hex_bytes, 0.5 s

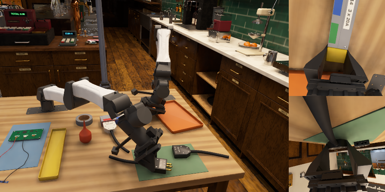R 51 546 596, 70 70 -14, 16 4 99, 54. L 1 547 929, -36 93 -13, -32 1 95, 50. Camera 565, 2 43 90, 100 -4 0

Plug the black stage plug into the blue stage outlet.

3E883844B98B69F57568589573B52C774575AA078C
